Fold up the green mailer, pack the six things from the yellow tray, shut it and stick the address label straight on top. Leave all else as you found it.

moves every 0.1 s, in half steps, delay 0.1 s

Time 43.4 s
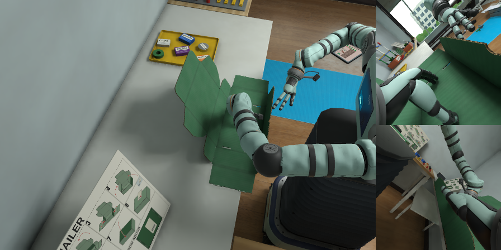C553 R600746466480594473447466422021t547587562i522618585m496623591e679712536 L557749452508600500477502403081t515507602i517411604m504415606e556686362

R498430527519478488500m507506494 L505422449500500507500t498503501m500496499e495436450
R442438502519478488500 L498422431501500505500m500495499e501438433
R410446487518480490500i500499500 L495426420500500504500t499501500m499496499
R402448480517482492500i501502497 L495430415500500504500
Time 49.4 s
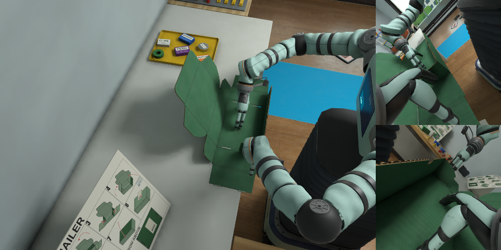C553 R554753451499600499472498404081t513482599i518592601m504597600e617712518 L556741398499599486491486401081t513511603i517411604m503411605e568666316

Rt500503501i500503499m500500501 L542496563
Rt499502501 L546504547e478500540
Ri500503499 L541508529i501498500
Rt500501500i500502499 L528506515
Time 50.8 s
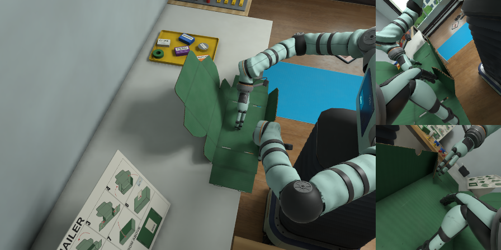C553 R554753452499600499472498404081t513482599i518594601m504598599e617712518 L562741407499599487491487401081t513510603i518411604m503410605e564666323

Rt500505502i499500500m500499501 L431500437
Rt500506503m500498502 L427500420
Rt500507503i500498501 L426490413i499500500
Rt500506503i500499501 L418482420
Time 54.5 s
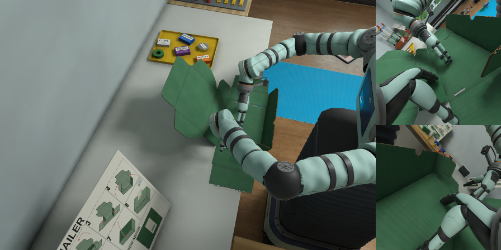C553 R554753452499600498472498404081t513481599i518596600m504598600e617712518 L531742418499599487491487401081t513510603i518411604m503409605e557671339

L522482455e512476461
Rt500501500i500501499 L529490433503504499500
R503504502 L528494423508510498500
R503484502 L511482436518520494500
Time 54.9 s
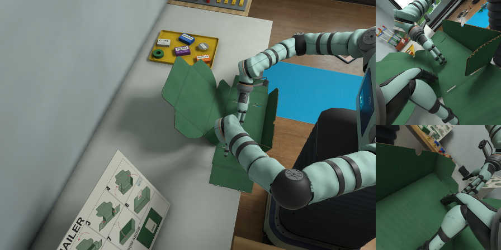C553 R554753452499600498472498404081t513481598i518597600m504598600e617712518 L535739409498599488490488401081t513510603i518411604m503411606e560667330

R504458505 L501460468523526493500
R508432510t500499500i500501500m500501500 L514438508516516496500
R518418516 L531428545505506499500
R529404525 L542444574
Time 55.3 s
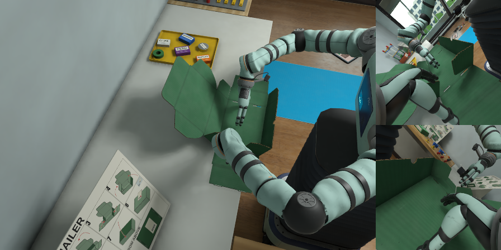C553 R555745453499600499472499404081t513482599i518598599m504598601e617708521 L537732402500600501477501403081t513510603i518411604m503410606e565668319

R542406535 L540470592e472482562
R557428544502504497500 L535492601e467490581
R574452552505506496500 L529514595e471508578
R584476558508508495500 L523546570e478528564
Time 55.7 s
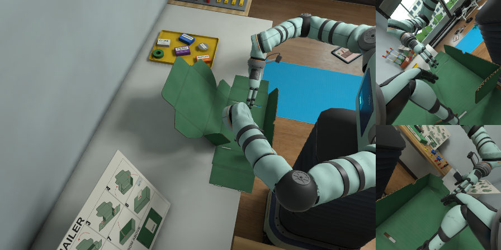C553 R563726460499600500471499404081t513481599i518598599m504599600e622696530 L545724421501600501476501403081t513510603i518411604m503410606e560663332

R592494560510510495500 L518572544e485544547
R594500561510510495500 L510584522e491554530
R592502560509510494500 L504584509e495556523
R585504556509510494500 L503572502
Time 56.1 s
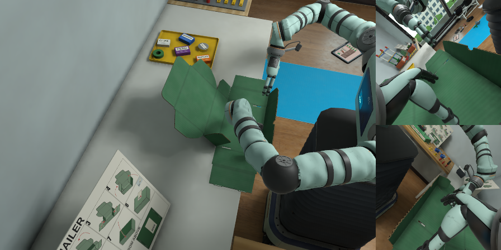C553 R582724473501600506464506407081t513481599i518598599m504599600e641687542 L549738433501600501476501403081t513510603i518411604m503410606e556671343

R575502550509508494500 L502552501
R557502537508506495500 L503540499
R538500523505504496500 L501528498
R519498511 L500516496
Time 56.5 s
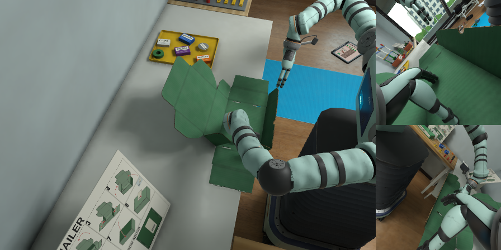C553 R599725485505599512458513410081t513481599i518598599m504599600e663673546 L549751434500600502476502403081t513511603i518411604m503411605e556680345

hold
hold
hold
L501512498m500500501
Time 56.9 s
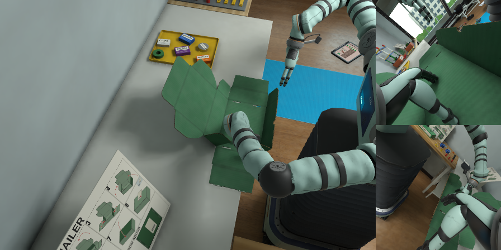C553 R601725486506599512458514410081t513481599i518598599m504599600e663673546 L549752434500600503476503403081t513511603i518411604m504410604e556681345

hold
R498498499
Lm500500502
Lt500499500
hold
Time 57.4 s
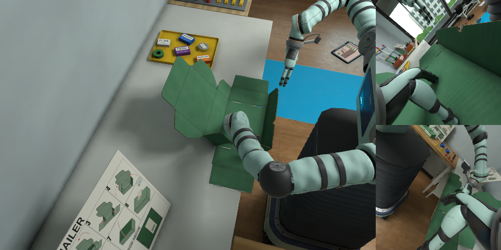C553 R601725486506599512458514410081t513481599i518598599m504599600e663673546 L549752434500600503476503403081t513511603i518411604m504411605e556681345

R500498500
Lt500498501
L502514497496500500500m499500501
hold
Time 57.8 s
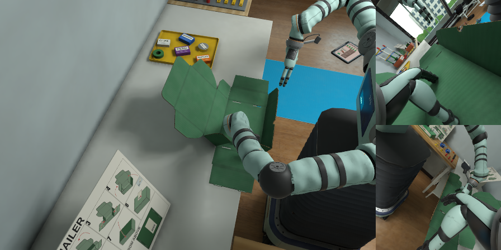C553 R600725486506599512458514410081t513481599i518598599m504599600e663673546 L549751434500600504476504403081t513511603i518411604m504411605e556681345

Lm499499501
R503508502
R514528508
R521550515
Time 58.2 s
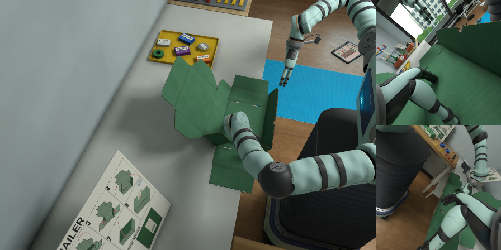C553 R601727486506599512458514410081t513481599i518598599m504599600e665674546 L549751434500600504476504403081t513511603i518411604m504410605e556681345

R523570521
R505570522
R466548517
R434524509
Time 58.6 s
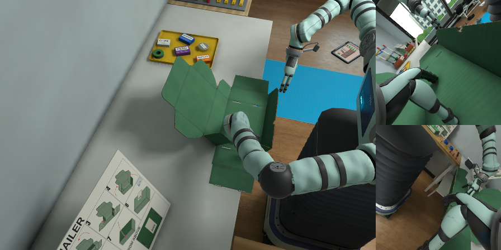C553 R604740490506599512458514410081t513481599i518598599m504599600e668678546 L549751434500600504476504403081t513511603i518411604m503410605e556681345

R422506502502502501500m499500500 Lt500498501
R422496490
R425492478m499500499
R438488463 Lm499499501
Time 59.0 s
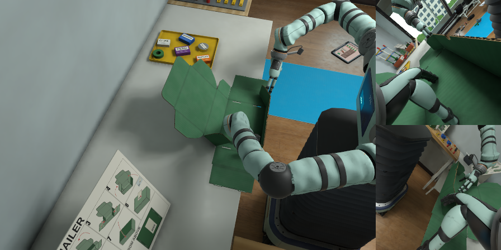C553 R587743490506599512458514410081t513481599i518598599m504598601e651692543 L549751434500600504476504403081t513511603i518411604m504411605e556681345

R461480444 Lt501498501
R483482431
R501494426
R512504430e468530480
